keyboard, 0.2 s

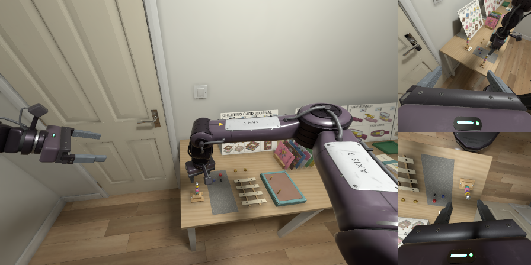R 2 537 337, -3 99 9, -94 0 -35, 60. L -334 315 313, 62 62 48, 59 5 -81, 110. Base. Camera 735, 0 63 78, 100 0 0

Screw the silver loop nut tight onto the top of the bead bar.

R> d8 r7 s1 i5 q5 j1
